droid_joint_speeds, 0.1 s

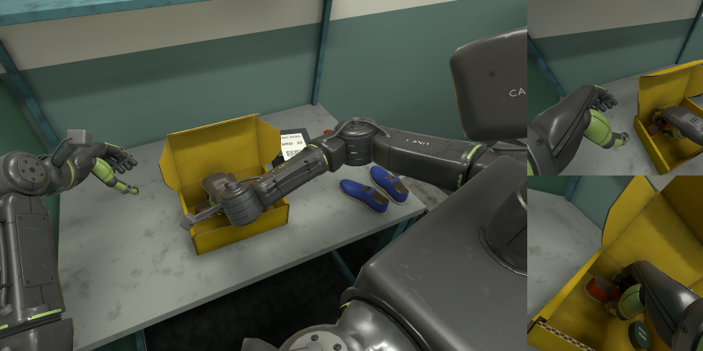R joints 75 -4 -94 86 22 -96 97, 518 104 48, 28 -7 -96, 95 -13 29, 28, tips 15 26 123, 21 68 125, 4 70 125, -12 68 121, -28 66 110. L joints 57 51 -31 84 92 -73 12, 563 260 200, -9 -55 -83, -96 28 -8, 60, tips 15 -9 124, 21 -84 125, 4 -85 125, -13 -85 121, -27 -86 109. Torso joints 359. Base. Camera 37 305 657, 57 -42 -71, -59 -81 1

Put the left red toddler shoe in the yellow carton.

[-0.08, 0.01, 0.03, -0.01, -0.09, 0.00, -0.03, 0.86, 0.000, 0.000, 0.000, 0.000, 0.000, 0.000, 0.000, 0.000, 0.000, 0.000, 0.000, 0.000, 0.000, 0.000, 0.000, -0.02, 0.00, 0.00, 0.00, 0.00, 0.01, -0.01, 0.37, 0.000, 0.000, 0.000, 0.000, 0.000, 0.000, 0.000, 0.000, 0.000, 0.000, 0.000, 0.000, 0.000, 0.000, 0.000, 0.008, 0.000, 0.000, 0.00]
